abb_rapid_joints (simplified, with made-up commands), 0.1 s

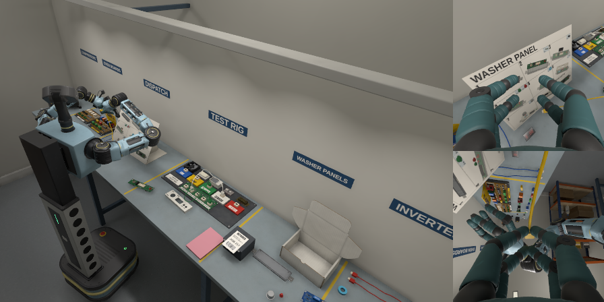R joints 88 25 -60 111 100 -61 -91, 371 122 365, 2 83 -55, -100 2 -1, 0, tips 19 -6 131, 19 10 132, -19 4 131, -19 -5 131. L joints 45 64 -19 126 88 -70 94, 486 173 304, 56 -58 -59, -73 -69 -1, 30, tips 19 23 131, 19 -23 131, -19 -23 131, -19 23 131. Torso joints 707. Base. Camera -667 -1370 1219, 72 40 -57, 51 -86 5
T_ROB_R: MoveAbsJ [88.0,24.7,-59.7,111.5,99.7,-61.4,-90.7], v10, fine, tool0;
T_ROB_R: g_MoveTo 0.1;
T_ROB_R: Set_thumb [18.6,-6.3,131.0];
T_ROB_R: Set_index [18.6,10.0,131.7];
T_ROB_R: Set_middle [-18.6,4.3,131.5];
T_ROB_R: Set_ring [-18.6,-5.1,131.3];
T_ROB_L: MoveAbsJ [45.4,64.4,-18.9,126.4,87.8,-70.1,93.8], v10, fine, tool0;
T_ROB_L: g_MoveTo 30.5;
T_ROB_L: Set_thumb [18.7,23.3,131.1];
T_ROB_L: Set_index [18.6,-23.4,131.3];
T_ROB_L: Set_middle [-18.6,-23.3,130.9];
T_ROB_L: Set_ring [-18.6,23.1,131.2];
Set_torso [706.8];
Set_base [0.0,0.0,0.0];

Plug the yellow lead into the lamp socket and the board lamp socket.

T_ROB_R: MoveAbsJ [95.5,20.7,-55.0,103.8,104.8,-64.5,-89.1], v400, fine, tool0;
T_ROB_R: g_MoveTo 0.0;
T_ROB_R: Set_thumb [18.6,18.6,115.1];
T_ROB_R: Set_index [18.6,-28.0,104.6];
T_ROB_R: Set_middle [-18.6,-31.5,102.6];
T_ROB_R: Set_ring [-18.6,30.9,103.3];
T_ROB_L: MoveAbsJ [26.5,71.4,-8.4,126.9,102.9,-64.1,72.2], v800, fine, tool0;
T_ROB_L: Set_thumb [18.7,22.7,131.1];
T_ROB_L: Set_index [18.6,-23.5,131.3];
T_ROB_L: Set_middle [-18.6,-23.4,130.9];
T_ROB_L: Set_ring [-18.6,23.2,131.1];
Set_base [0.0,0.1,0.0];
